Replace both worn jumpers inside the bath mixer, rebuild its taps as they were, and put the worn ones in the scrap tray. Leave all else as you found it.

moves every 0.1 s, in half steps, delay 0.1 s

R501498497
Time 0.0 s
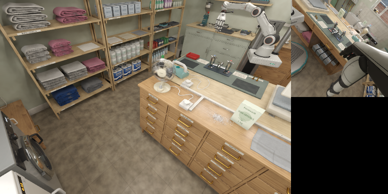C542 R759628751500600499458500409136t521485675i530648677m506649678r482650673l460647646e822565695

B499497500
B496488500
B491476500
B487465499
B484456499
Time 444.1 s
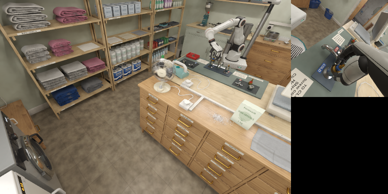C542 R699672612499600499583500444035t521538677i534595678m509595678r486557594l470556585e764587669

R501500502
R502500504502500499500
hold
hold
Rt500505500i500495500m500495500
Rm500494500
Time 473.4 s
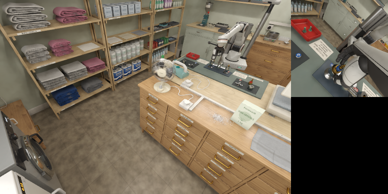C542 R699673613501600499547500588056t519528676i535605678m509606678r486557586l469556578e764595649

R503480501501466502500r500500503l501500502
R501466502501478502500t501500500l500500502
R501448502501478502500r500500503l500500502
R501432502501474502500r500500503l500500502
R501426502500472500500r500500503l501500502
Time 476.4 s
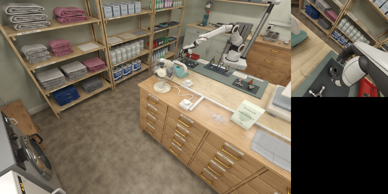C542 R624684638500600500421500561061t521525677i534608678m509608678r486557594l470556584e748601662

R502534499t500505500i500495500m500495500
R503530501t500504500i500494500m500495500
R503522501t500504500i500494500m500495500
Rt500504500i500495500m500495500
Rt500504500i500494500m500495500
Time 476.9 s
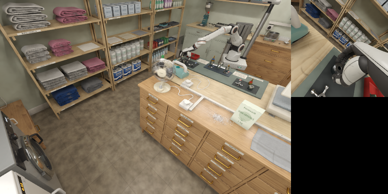C542 R624692638501600500421500561045t522532677i533599678m509599678r486557594l470556584e746603661

R503496501t500505500i500494500m500495500
Rt499500500i500494500m500499500
Rt500503499i500498499m500499499
Rt501509498i499497499m500497499r500500497l500500498
Rt502515497i499496498m500495498r500500496l501500496
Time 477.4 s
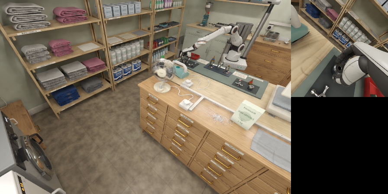C542 R624692638500600500421500561041t521533677i534594678m509596678r486557594l470556584e746603661

Ri499494498m500494498r500500496
Rm500493498r500500496l501501496
Ri499493499r499500496l501501496
Rr499500496
Rt501513497m500494498r500501496l500501497
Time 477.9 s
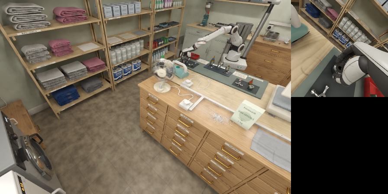C542 R624693638500600500421500561039t522535677i534594678m509596678r486557587l470557578e746603661

Rr500501496l500501497
hold
R503496501r499501496l500501497
hold
R503488501
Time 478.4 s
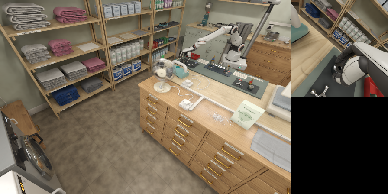C542 R624692638500600500421500561039t522535676i534594678m509596678r486558582l469558574e746603661

R504476500500504500500r500502499l500501499
R516460496498508501500
R532448489498512501500
R554438485500514500500r499502499
R573438477502514499500
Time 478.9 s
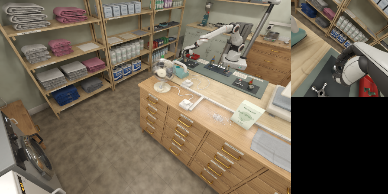C542 R628684636500600499425500566039t522535676i534594678m509596678r486560580l469559572e749601661

R586440474502514499500
R594446471501514497500
R596448470501514497500
R594448471501514497500
R596448470501516497500
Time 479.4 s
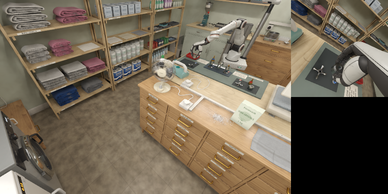C542 R652669628499600500435499576039t522535676i534594678m509596678r485561579l469560572e764589661

R596448470501516497500
R592450471500514496500
R594450471498514496500
R595456473500514496500
R594464471500514496500
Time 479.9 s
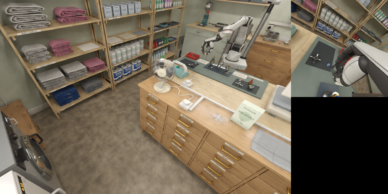C542 R677655620499600499446500584039t522535676i534594678m509596678r485561579l469560572e777582662

R586480472501514497500
R579498477501514497500
R565508480500512496500
R544506486500510496500
R526504494
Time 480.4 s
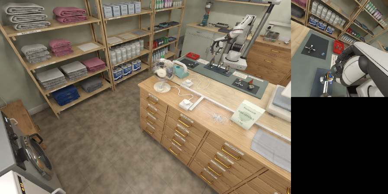C542 R697652613499600500457500590039t522535676i534594678m509596678r485561579l469560572e785580663

R510502498
R504500500499500498500
hold
R501498502
hold
hold
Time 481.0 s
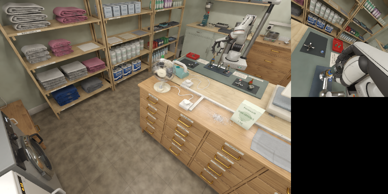C542 R699653612500600500458500591039t522535676i534594678m509596678r485561579l469560572e786580662

R499500503
hold
hold
hold
R503512501
R503526501
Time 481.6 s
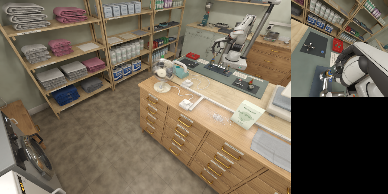C542 R699653612500600500458500591039t522535676i534594678m509596678r485561579l469560572e786580662

R501536502
R501540502
R502542504
R503540501
R501532502
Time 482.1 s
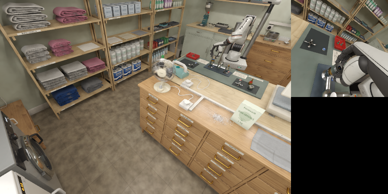C542 R699664612500600500458500591039t522535676i534594678m509596678r485561579l469560572e785580661

R501524502
R502520504
R501516502
hold
R503500501
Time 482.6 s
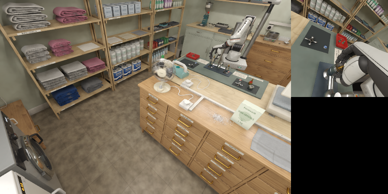C542 R699671612500600500458500591038t522535676i534594678m509595678r485561579l469560572e784581660

hold
hold
Rt500510499i500495499m500496499
Rt500503500i500498500m500499500
R501498502t500499500i500501500m500501500
Ri500502500m500501500
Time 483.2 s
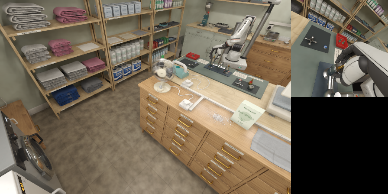C542 R699671612500600500458500591040t521534677i534595679m509596678r485561579l469560572e784581660

R501498502t500499500i500502500m500502500
R501494502t500498500i500503500m500503500
R501484502t500494500i500507500m500506500r500499502l500499502
R501474502t500492500i500510500m500508500l500500504
R501454502t500496500r500497508l500498505
R502436499r500498506l502497508
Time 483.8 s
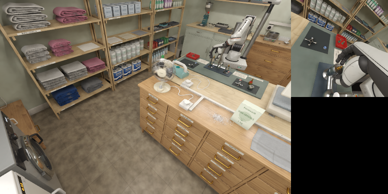C542 R699668612500600500458500591053t521528677i534602679m509603678r485560581l468559574e784581661

R505432496500492500500
R513440488500484500500r501498505l501500504
R528462469500476500500i500499500l500500503
R546484449500468500500r500499504
R559502433500464500500r500500503
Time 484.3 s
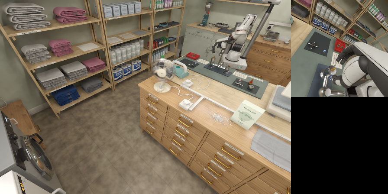C542 R702653609500600500448500586058t521527677i534607679m509606678r486556590l469557582e789579664

R564512424500464500500r500501502l501499501
R567518421500464500500r500501502
R567522421498464501500
R566522424497464499500
R568522423497464499500
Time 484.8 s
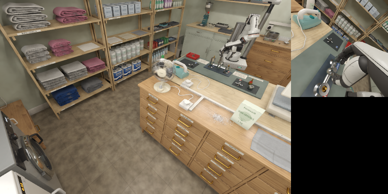C542 R719656588499600501423499563058t521527677i534606679m509606678r486557594l470555584e795578662

R564520424497464499500
R566520424497464499500
R566522424497464499500
R567522421497464499500
R565522422497464499500
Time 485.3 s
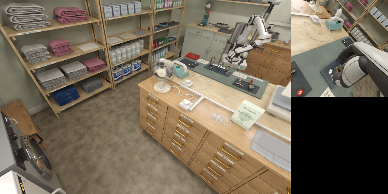C542 R737662566499600502406499533058t521527677i534606679m509606678r486557594l470555584e799579657

R565520422497464497500
R565522422497464497500
R564520423496464500500
R565520422496464500500
R563520427497464499500
